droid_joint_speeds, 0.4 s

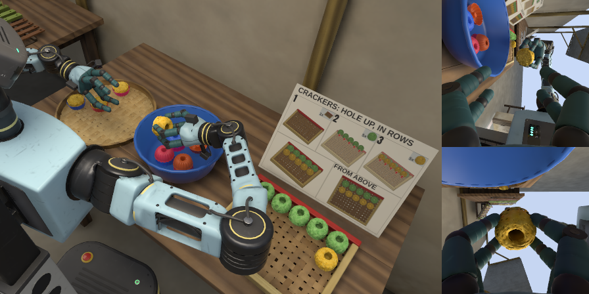R joints 55 100 -65 129 -19 52 3, 351 -177 211, 9 93 -35, -99 10 2, 37, tips 19 -26 131, 19 27 131, -19 26 131, -19 -26 131. L joints 65 65 -73 121 -31 42 -77, 384 26 217, -9 -97 -22, -5 -21 98, 63, tips 18 40 131, 19 -40 131, -19 -40 131, -19 40 131. Torso joints 595. Base. Camera -223 -549 908, 62 22 -75, 40 -91 6

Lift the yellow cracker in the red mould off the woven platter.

[0.09, 0.34, -0.04, -0.30, -0.35, 0.55, 0.05, 0.81, 0.000, 0.000, 0.000, 0.000, 0.000, 0.000, 0.000, 0.000, 0.000, 0.000, 0.000, 0.000, 0.37, -0.05, -0.15, -0.20, -0.51, 0.43, 0.41, 0.43, 0.000, 0.000, 0.000, 0.000, 0.000, 0.000, 0.000, 0.000, 0.000, 0.000, 0.000, 0.000, 0.004, 0.000, 0.000, 0.000]
